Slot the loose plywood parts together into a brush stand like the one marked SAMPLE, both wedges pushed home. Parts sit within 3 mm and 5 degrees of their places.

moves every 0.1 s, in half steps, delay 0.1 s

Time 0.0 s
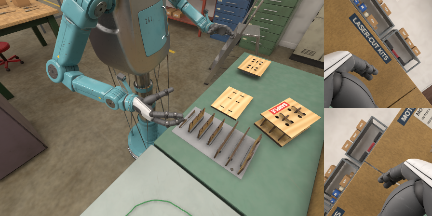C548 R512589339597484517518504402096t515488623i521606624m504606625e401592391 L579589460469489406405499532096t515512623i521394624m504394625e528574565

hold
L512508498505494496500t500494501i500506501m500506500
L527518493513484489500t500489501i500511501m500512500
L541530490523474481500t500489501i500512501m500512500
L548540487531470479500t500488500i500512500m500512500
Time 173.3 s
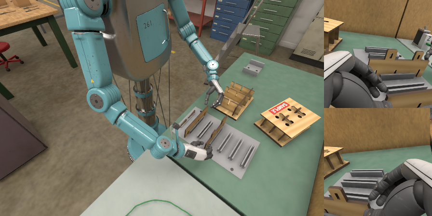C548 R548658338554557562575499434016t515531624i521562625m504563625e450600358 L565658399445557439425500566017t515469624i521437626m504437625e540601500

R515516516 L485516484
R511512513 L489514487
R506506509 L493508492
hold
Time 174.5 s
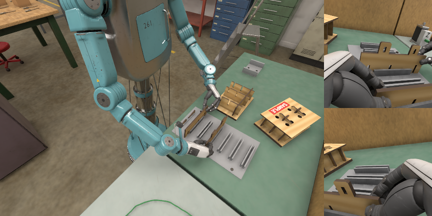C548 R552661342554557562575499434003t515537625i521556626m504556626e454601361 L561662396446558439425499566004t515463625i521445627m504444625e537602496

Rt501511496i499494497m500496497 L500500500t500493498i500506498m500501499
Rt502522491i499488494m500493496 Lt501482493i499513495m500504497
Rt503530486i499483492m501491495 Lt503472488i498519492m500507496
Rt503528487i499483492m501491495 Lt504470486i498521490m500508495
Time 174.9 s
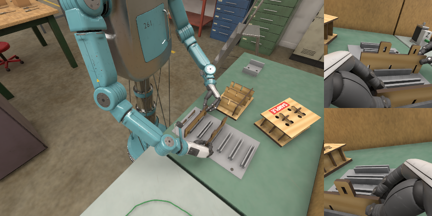C548 R552661342554557562575499434001t515539624i521554625m504555625e454601361 L561662396446558439425499566001t515462625i521447626m504445625e537602496

Rm501490495 Lm501508496
Lm501508496
R502500499
hold
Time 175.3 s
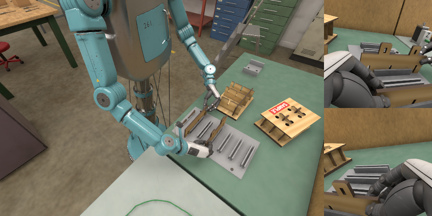C548 R552661342554557562575500434000t516538624i527553625m505554625e454601361 L561662396446558439425500566000t515462624i521447626m505446624e537602496

hold
R500492500t504529487i493483492 L500494500
R500486500 L500486500
R499482498 L500482500
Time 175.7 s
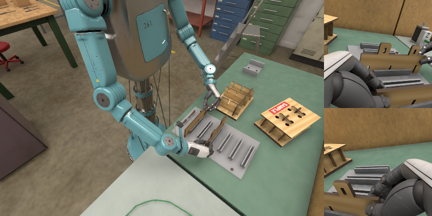C548 R552660342554557562575500434000t515539624i521554625m505554625e454601361 L561661396446558439425499566000t515462624i521447626m505446624e537602496

R500480500 L500478500
R500478500i503483492 L500478500
R498478501 L500478500
R498480501 L500480500
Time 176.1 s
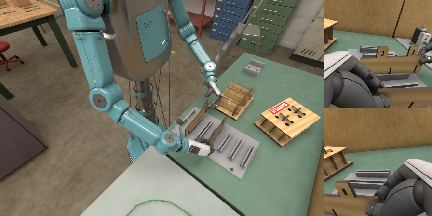C548 R552656342554557561575499434000t515539624i516554625m505554625e451601359 L561656396446558439425499566000t515462624i520447626m505446624e540601499

R498484501 L500482500
R501490502 L500488500
L500496500498500501500
R500498500
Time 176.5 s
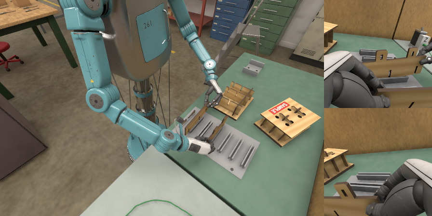C548 R552654342554557561575499434000t515539624i517554625m505554625e448600358 L562653396446558439425500566000t515462624i520447626m505446624e542600501

L498500501
R498498501
R499490498499500503500 L501490502502500499500
R499480498498500505500 L501480502505500496500
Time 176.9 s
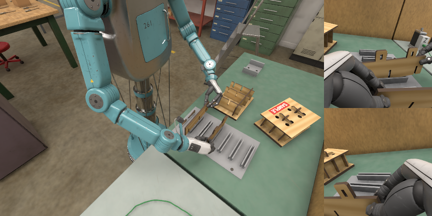C548 R552653342554558561575500434000t515539624i517554625m505554625e448600358 L561653396446557439425500566000t515462624i520447626m505446624e541600501

R499466496494500507500t504528487i503482492m500491496e473480464 L501464502508502493500e537476524
R497454499490500508500 L501452502510502492500e531478524
R497446499488500509500 L501444502511500489500e513488521
R497444499491500510500 L501444502511500489500
